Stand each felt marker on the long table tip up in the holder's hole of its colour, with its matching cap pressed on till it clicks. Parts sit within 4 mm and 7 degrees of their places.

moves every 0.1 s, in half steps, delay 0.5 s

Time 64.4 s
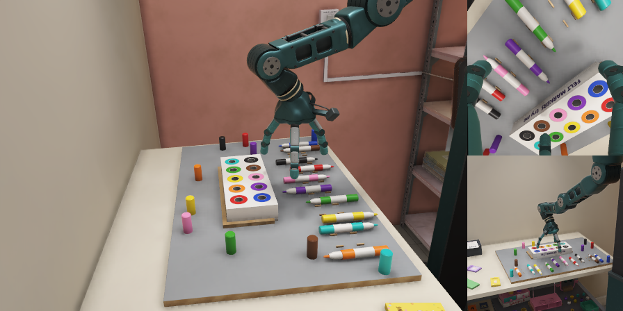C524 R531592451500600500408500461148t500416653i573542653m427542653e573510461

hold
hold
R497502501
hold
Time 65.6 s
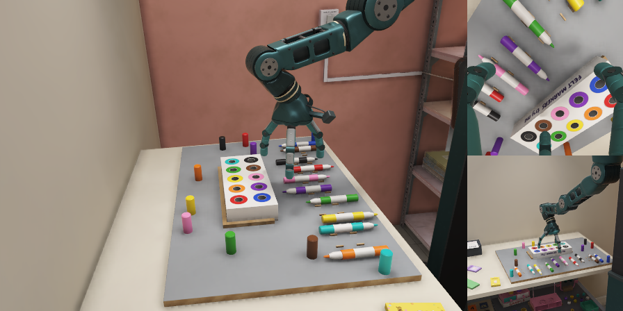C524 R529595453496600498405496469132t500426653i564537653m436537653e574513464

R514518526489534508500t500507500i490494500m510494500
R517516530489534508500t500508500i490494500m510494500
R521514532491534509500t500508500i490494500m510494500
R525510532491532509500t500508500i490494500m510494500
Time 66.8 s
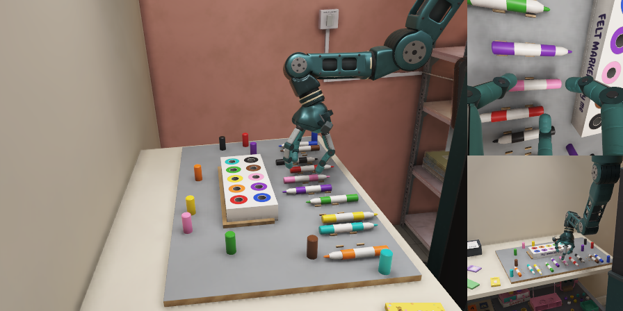C524 R539605471471595489412478543063t500452653i531518653m469518653e606540482

R527498523491530509500t500506498i489494496m511494496
R522500519494524508500t500502500i499500500m501500500
R518500517495520506500t500504501
R518500517496518505500t500503501
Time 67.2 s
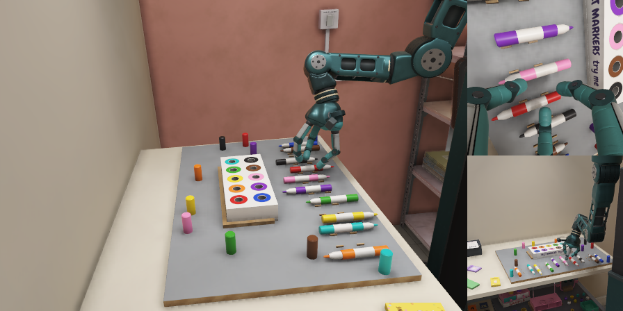C524 R545605478462592491427476564039t500468653i523513653m477513653e619544484

R514500513496514505500t500504499i496498498m504498498
Rt500502500i501501500m499501500
R502500501500502500500
hold
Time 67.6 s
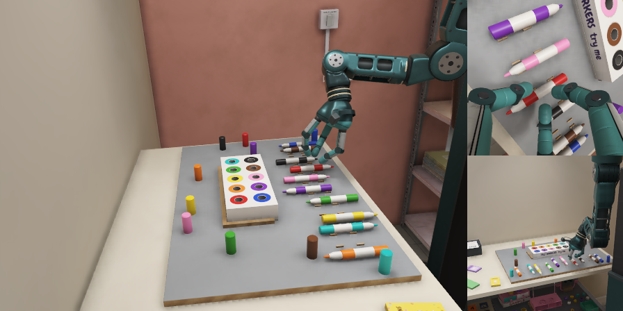C524 R550605482455589495443476579030t500473652i518511652m482511652e630546483

Ri502501501m498501501
R500506500
R500518500
R499528502
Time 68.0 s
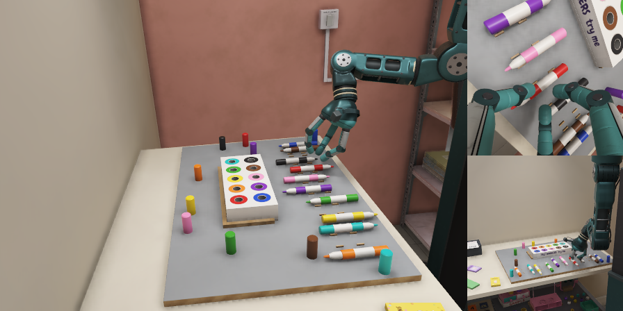C524 R552604484453588496449477583029t500476652i519511652m481511652e633547482

R499534502
R502530501
R502520501
R502512501
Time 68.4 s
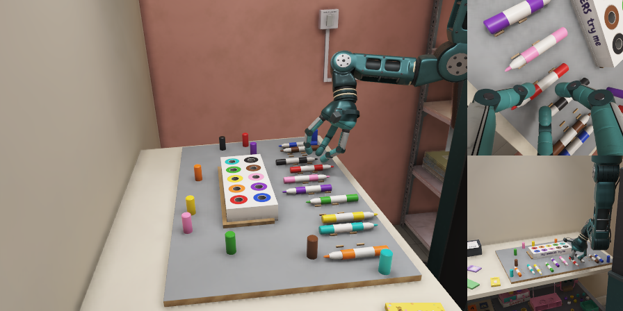C524 R552606484454588496449477583032t500476653i521512652m479512652e633547482

hold
hold
hold
Rt500510500m507496501
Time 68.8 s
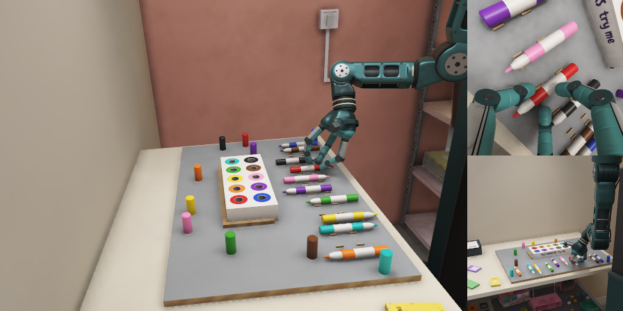C524 R552613484453588496449477583032t500476653i521512652m479512652e632547483

hold
Rm508495500
hold
Rt500504499m507496497
Rt500505499m510494496
Rt500507498m512493494
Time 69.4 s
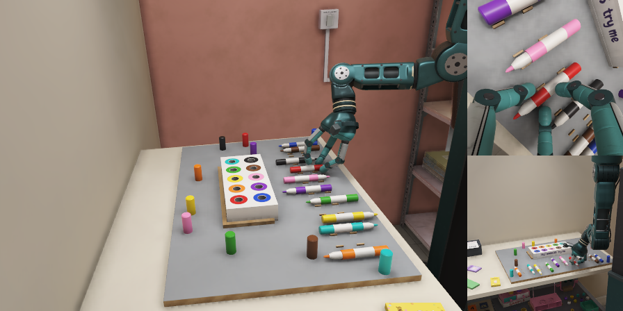C524 R552613484453588496449477583027t500480653i521512652m481511653e632547483

Rt500508497m514492493
Rt500509495m514492492
Rt500510494
hold
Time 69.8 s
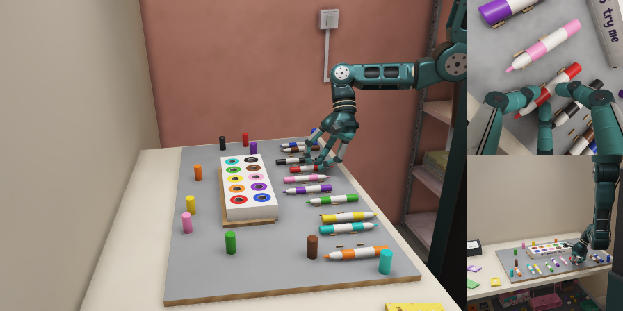C524 R552613484453588496449477583021t500484653i521512652m485509654e632547483

hold
R498488499
R497474496498502499500
R488460488491510491500
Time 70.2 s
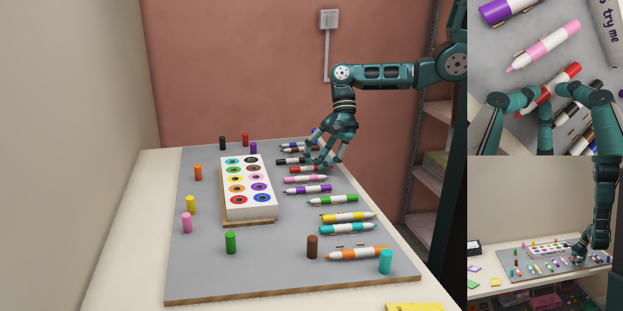C524 R552613484453588496449477583020t500485653i521512652m487508653e632547483

R476452476480522482500
R462442467469534472500
R455436459461542466500
R447430453458546463500
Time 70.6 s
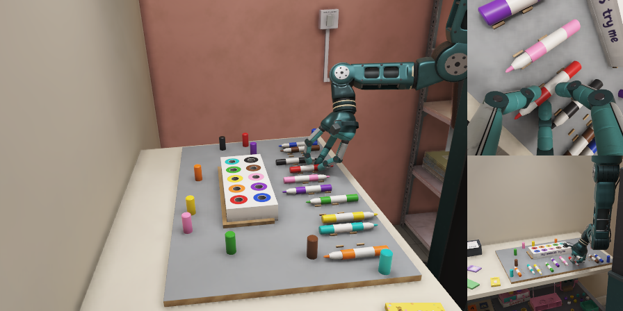C524 R552611484453588496449477583020t500485652i521512652m487508653e632547483

R442426449458546463500
R438420444458546463500
R437420442458546463500
R435420441458546463500
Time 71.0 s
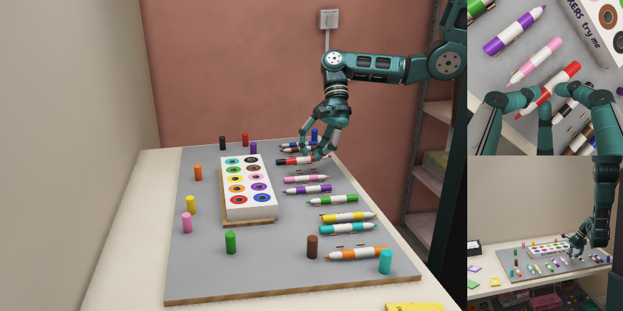C524 R546600478466593488465500594020t500485652i521512652m487508653e621545485

R433420440456546462500
R430422441456546462500
R430424443458546463500
R432428446458544463500
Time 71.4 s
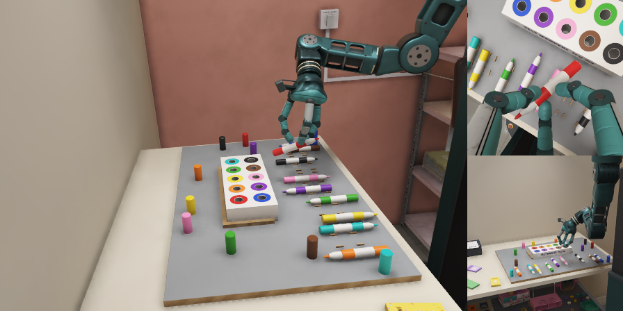C524 R533583466485593466504535594020t500485652i521512652m487508653e605539488

R435434450458544463500
R440444454459546461500
R444450459458544463500
R453460467465536471500
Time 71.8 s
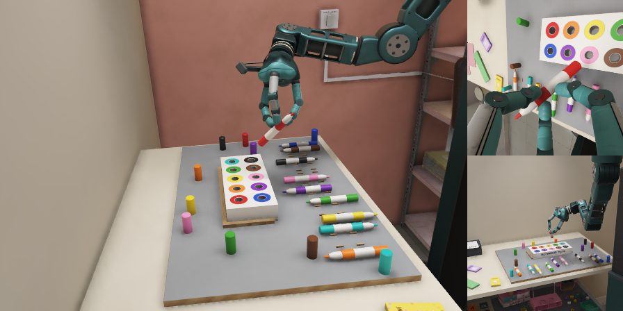C524 R518565452495580440546555570020t500485652i521512652m487508653e593533488

R464470477475528477500
R480486486486516487500
hold
R500500500
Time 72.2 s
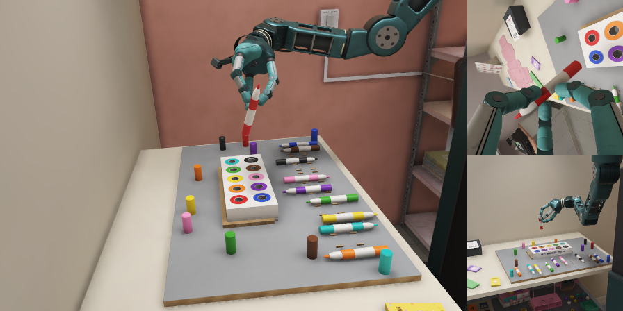C524 R504551441492559420580552530020t500485652i521512652m487508653e588529485

hold
hold
R502508501e503508499
R502518501e502520501
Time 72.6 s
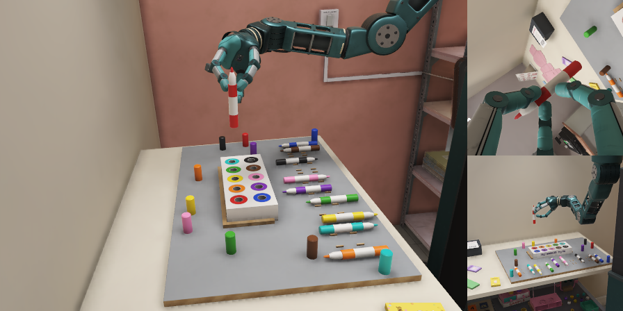C524 R497545436486547413590543508020t500485652i521512652m487508653e587528484

R500530500e502532501
R500540500e500540500
R500548500e500544500
R500554500e502544501
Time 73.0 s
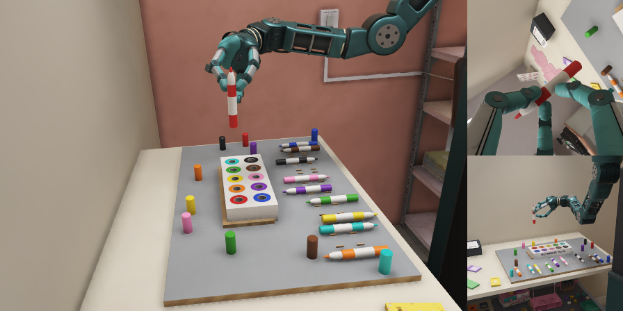C524 R497545436485547413590543508020t500485652i521512652m487508653e587529484

R500550500e500542500
R500544500e500542500
R500540500e500542500
R500540500e500542500
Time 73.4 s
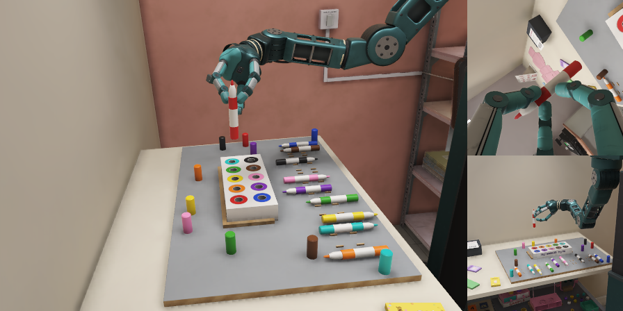C524 R497554436485547413590543508020t500485652i521512652m487508653e587537484

R500540500e500542500
R500540500e500542500
R500542500e500542500
R500542500e500542500
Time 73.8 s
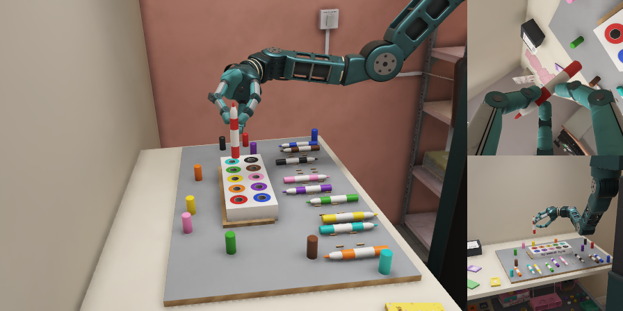C524 R497565436485547413590543508020t500485652i521512652m487508653e587547484

R500540500e500542500
R500540500e502542501
R500540500e502542501
R500534500e500542500
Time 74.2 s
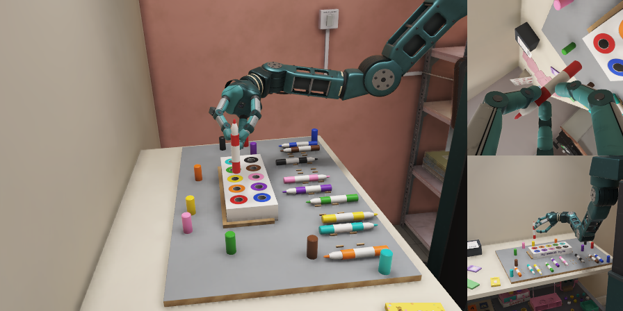C524 R497574436485547413590543508020t500485652i521512652m487508653e587556484

R500524500e500536500
hold
hold
hold
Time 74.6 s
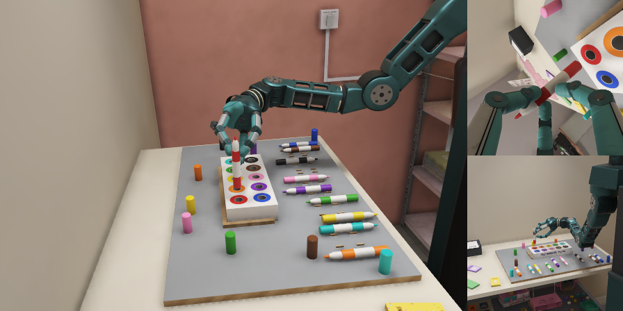C524 R497583436485547413590543508020t500485652i521512652m487508653e587565484

hold
hold
R500508500497500496500
R500514500495502496500
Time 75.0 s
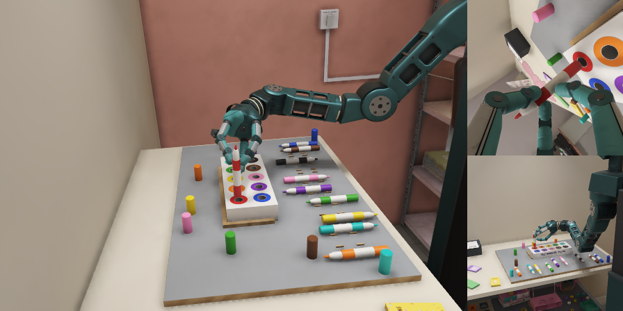C524 R497586436485547413590543508020t500485652i521512652m487508653e587570484

R500514500496502498500
R500514500498500499500
R500516500
R500514500
R500508500
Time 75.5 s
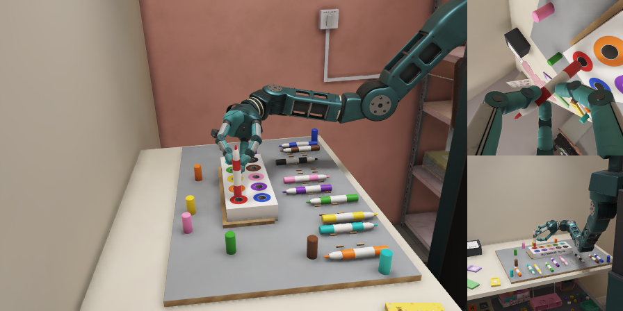C524 R497587436486546412591542507020t500485652i521512652m487508653e587570484

hold
hold
R500516500t500501500m501500500
R500530500
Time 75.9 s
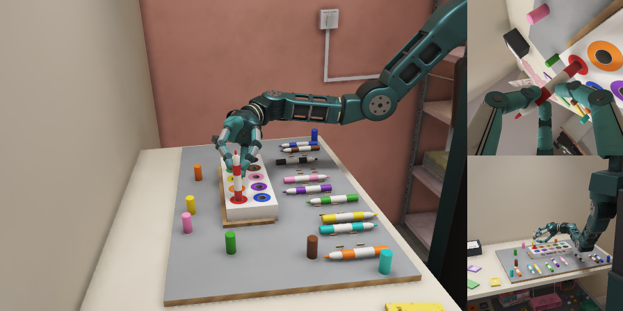C524 R497590436486545412591541506020t500485652i521512652m487508653e587570484

R500534500t500499500m499500500
R500528500i501501500
R501516503t500498499i502501500m499500499
Rt500498499i503502500m499501499
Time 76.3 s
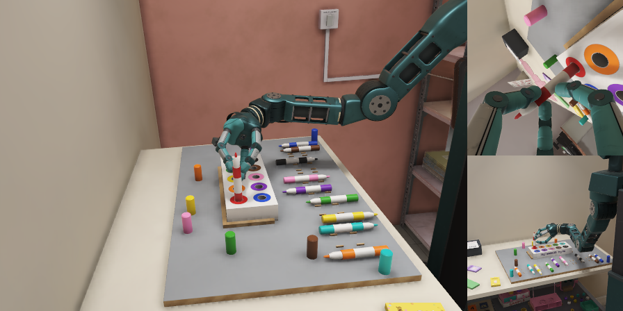C524 R497591436486545412591542506020t500485652i521512652m487508653e587570484

R501498507t500493499i505503500m494503499
R502496514i504502500m493504499
R504490524t500495500m495503500
R508484530502498501500i502501500
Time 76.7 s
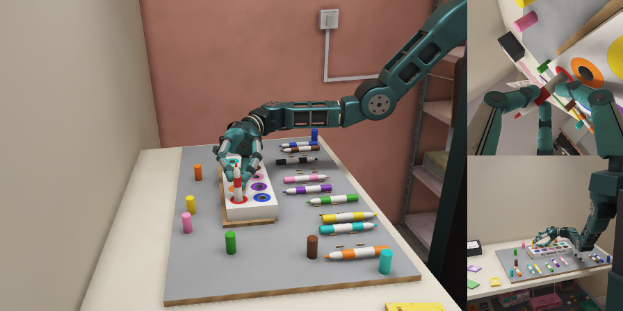C524 R497598436486545412591541506023t500483653i522512652m485509654e587569484

R525476523507486499500i500500501
R544470505516472499500i498499500
R558468479526460497500i497498500
R566474454534452494500i496498500
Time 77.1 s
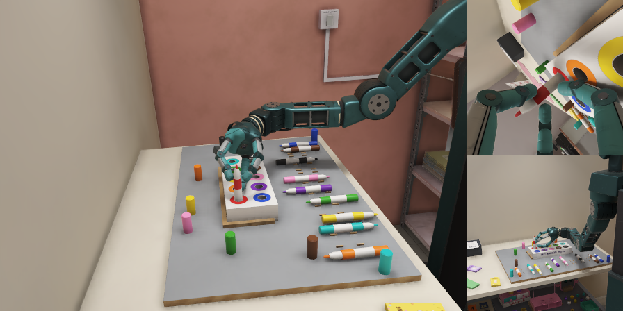C524 R498597439486545412591542506034t500476652i525515652m480511652e587570485

R566482429541448493500i496498500
R566494410545446493500
R567506399546448491500
R567518394545452493500
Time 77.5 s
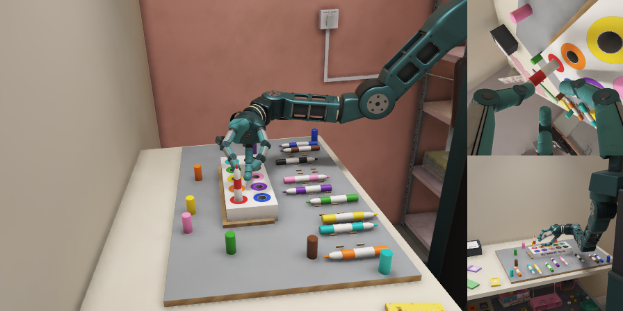C524 R505592442498552415589540523036t500476652i526515653m479512653e587569486

R569530395543458493500
R572538399540462494500
R571544405537468497500
R568544415532474502500
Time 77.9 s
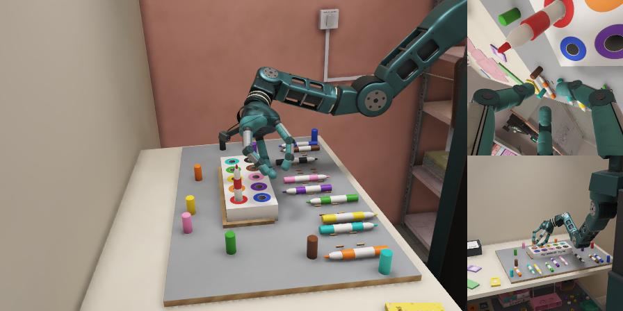C524 R521590426531575441573521565033t500476652i522513653m479512653e579562473

R558536432527480504500
R542526453520486505500
R520514476
R505504494502498501500
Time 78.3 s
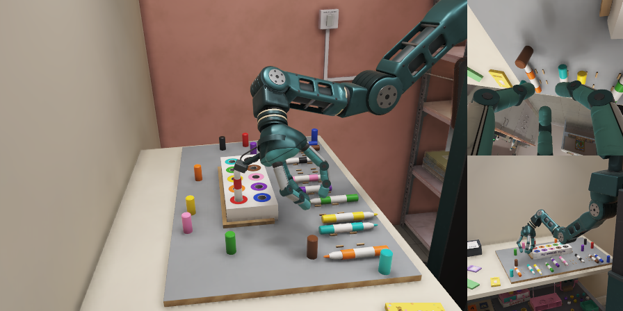C524 R536597404548586480549492587032t500476652i521512653m479512653e579555453

hold
R499500502
R500502500
R500512500
